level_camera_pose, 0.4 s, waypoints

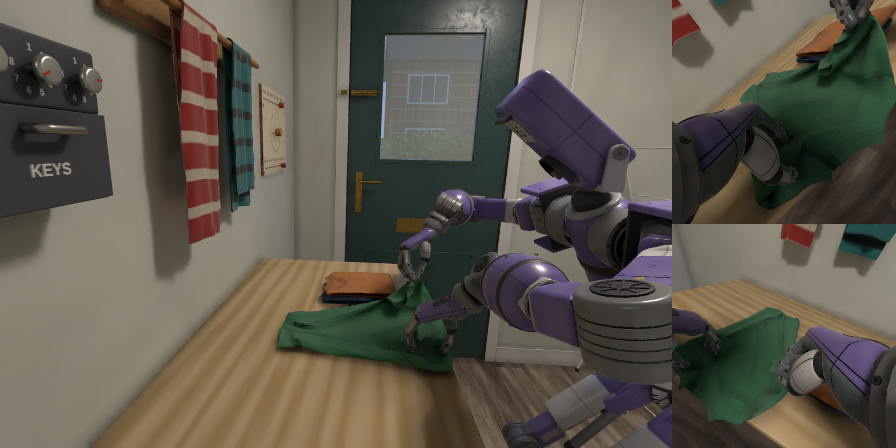R 224 341 908, 3 94 -34, -100 0 -8, 0, tips 15 49 120, 23 54 124, 3 55 124, -13 52 121. L 216 427 710, -2 100 6, 93 4 -36, 40, tips 15 -19 124, 21 -74 125, 4 -74 126, -13 -75 122. Base. Camera 449, 0 21 98, 100 -2 0
R556585477503594466400500492000t500500500i500500500m500500500r500500500 L554607427498600506593504464040t500500500i500500500m500500500r500500500 B500500500

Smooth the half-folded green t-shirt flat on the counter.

Rt503516492i498488494m501494497 L553607428498600506593504464000t503469491i499517497m500511497r500507500
